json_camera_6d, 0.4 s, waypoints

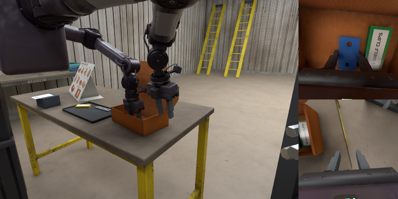R 62 51 675, 17 90 41, 68 19 -70, 40. L -69 113 920, 10 93 35, 68 19 -71, 50. Base. Camera 1181, -2 -96 -28
{"right": {"position": [0.062, 0.051, 0.675], "rotation": [0.709, -0.400, 0.581, 0.684, 0.191, -0.704], "gripper": 0.040}, "left": {"position": [-0.069, 0.113, 0.920], "rotation": [0.727, -0.305, 0.615, 0.680, 0.193, -0.708], "gripper": 0.050}, "base": [0.000, 0.000, 0.000]}

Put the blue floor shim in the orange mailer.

{"right": {"position": [0.062, 0.051, 0.675], "rotation": [0.709, -0.400, 0.581, 0.684, 0.192, -0.703], "gripper": 0.040}, "left": {"position": [-0.069, 0.111, 0.920], "rotation": [0.726, -0.307, 0.615, 0.680, 0.193, -0.707], "gripper": 0.065}, "base": [0.000, 0.000, 0.000]}
